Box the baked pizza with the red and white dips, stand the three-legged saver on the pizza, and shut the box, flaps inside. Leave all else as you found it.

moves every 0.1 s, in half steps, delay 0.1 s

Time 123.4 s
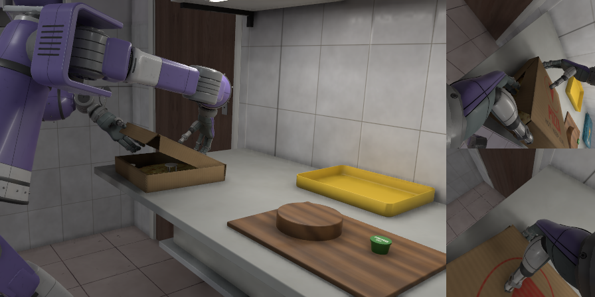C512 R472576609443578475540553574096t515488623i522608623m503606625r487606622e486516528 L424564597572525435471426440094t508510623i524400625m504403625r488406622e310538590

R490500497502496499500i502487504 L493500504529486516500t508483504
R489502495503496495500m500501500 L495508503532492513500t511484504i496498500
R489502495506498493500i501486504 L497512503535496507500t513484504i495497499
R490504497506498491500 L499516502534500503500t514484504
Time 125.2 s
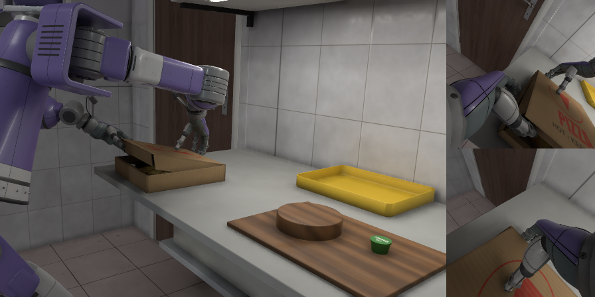C512 R470578608461591486549533580096t515488623i521603625m504606625r487606622e491515521 L421575598576551459470471409089t518505625i521400625m504403625r488406622e303542583

Ri502497501
R492504498501498496500 L499502502502498499500t502490502
R491508495507498489500i502498501e506494493 L496506499507498496500
R489508495508498488500 L496512499510498494500t502491502
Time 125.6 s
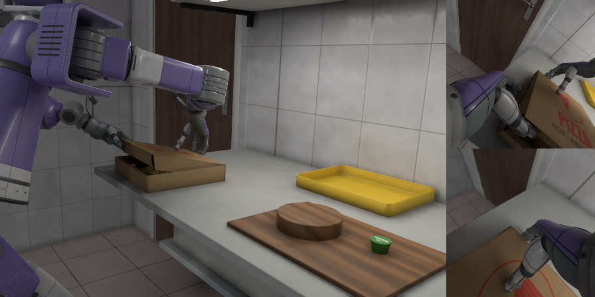C512 R470578608463592487550531581096t516487623i521603625m504606625r487606622e491515520 L421575597576551460470472409089t516505625i521400625m504403625r488406622e302542582

R489508495507498489500t499501500i502499500 L498514499510498494500
R490508497506498491500i501499500 L501516502512500495500
R493510496506498493500 L502516501512500495500t504493501
R493510496503498495500 L496510499507498496500t504493501e495508488
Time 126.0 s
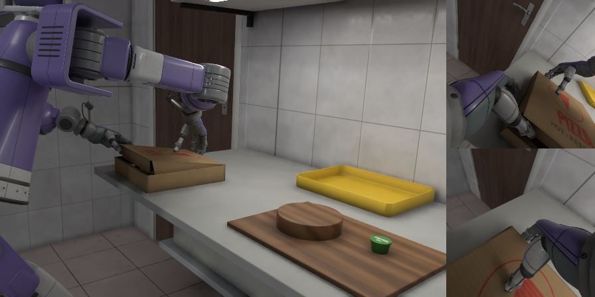C512 R469579608470595492552523582096t515488623i521604625m504606625r487606622e492514519 L420579597578551464469482407088t515505625i521400625m504403625r488406622e301545579

R495508497501498496500i502500500 L489500495t505494501e486496492
R495508497501498496500 L481494493497498497500
R493508496503498497500i501501499 L475490493492500498500t504496501
R493508496503498495500i501501499 L468488502t503498501
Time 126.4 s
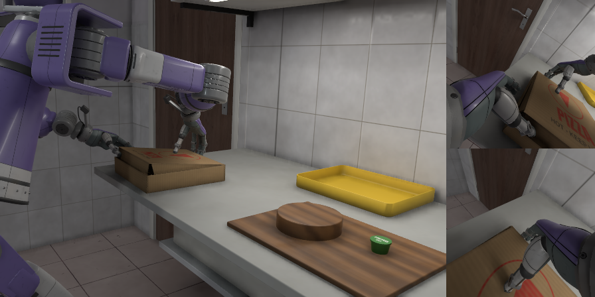C512 R469579608473596493552521583096t516487622i522603625m504606625r487606622e492515519 L417579596579550464469483407085t518501625i521400625m504403625r488406622e297543577

R497508497504498493500t499502500i501502499 L468484518t499503500i500499500m500498500r500498500
R499508498503498495500t499503500 L470478533t497505499i500500501r500494500
R499508498503500495500t499504500i501503498 L471468548t497504498
R499508498503500495500t499505501i500504498 L474462557t498502499
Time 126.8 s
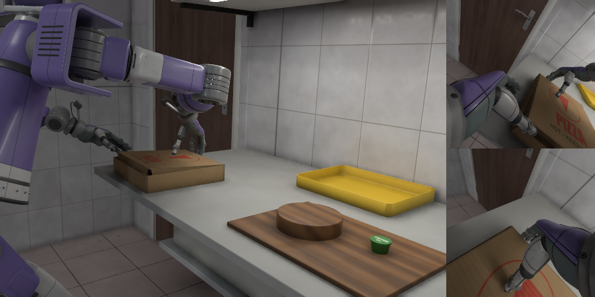C512 R468580608477597496553516583096t516488622i522603625m504606625r487606622e492515519 L411574601579549464469482407089t517504625i521399625m504401625r488402622e292533580

Rt499505502i500505498 L480460561i500501500
R498506499501500496500i500505498 L482462557t499501500
R498506499501500496500t499504501i500505497 L486468546
Rt499503500 L491480527
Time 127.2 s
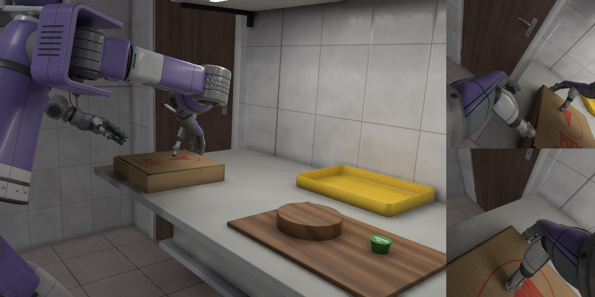C512 R468581607479598497553514584096t515490623i521606624m504606625r487606622e492515519 L406566613579549464469482407090t515506625i521401626m504401625r488400622e291522585

Rt500502500 L497492510
R502504499i501505497 L499500502
hold
R502504501501500498500t500502501
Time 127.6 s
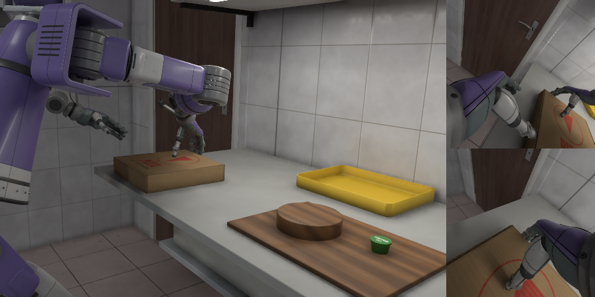C512 R468581607480598497553513584096t515490623i521607624m504606625r487606622e492516518 L405564615579549464469482407090t515506625i521401626m504401625r488400622e290521586

Ri500501500
Ri500499500
Rt501502500
hold
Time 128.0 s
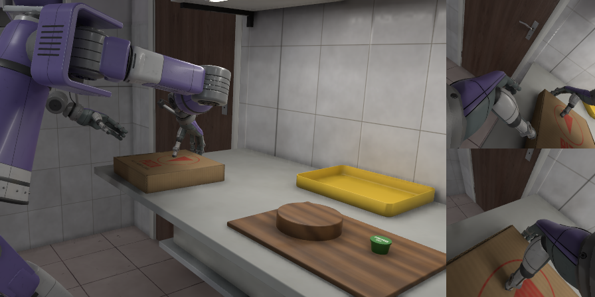C512 R468581607480598497553513584096t515490623i521606624m504606625r487606622e492516519 L405564615579549464469482407090t515506625i521401626m504401625r488400622e290521585

hold
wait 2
R506488502
R512474503
R511454499t500499501
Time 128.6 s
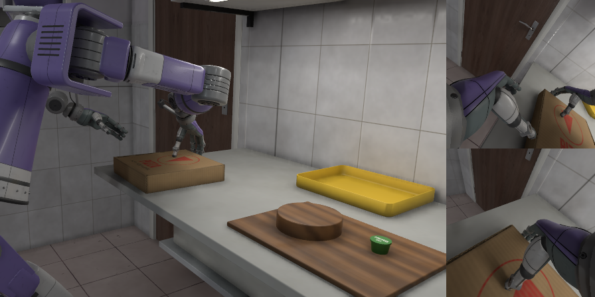C512 R469579607480598497553513584096t516491623i521606624m504606625r487606622e493514518 L405564615579549463469481407090t515506625i521401626m504401625r488400622e290521585

R508442486t500497500
R509442459e525466461
R514450433e531470440
R517464413t499499500e533478418
